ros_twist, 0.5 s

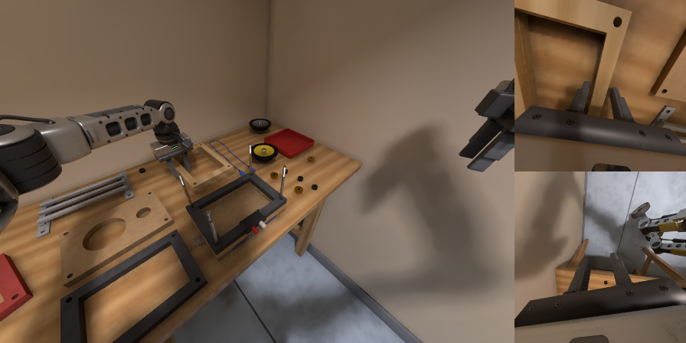R 390 -413 1115, 0 0 -100, -88 47 0, 37. L 595 269 916, 0 0 -100, -68 73 0, 38. Base. Head 0 40. Camera 125 0 1304, 77 0 -64, 0 -100 0

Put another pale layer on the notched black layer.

right_twist: {linear: {x: 0.000, y: 0.000, z: 0.000}, angular: {x: 0.00, y: 0.00, z: 0.00}}
right_gripper: {position: 0.037}
left_twist: {linear: {x: 0.000, y: 0.000, z: -0.002}, angular: {x: 0.00, y: 0.00, z: 0.00}}
left_gripper: {position: 0.000}
cmd_vel: {linear: {x: 0.000, y: 0.000}, angular: {z: 0.000}}
head: {pan: 0.00, tilt: 0.00}
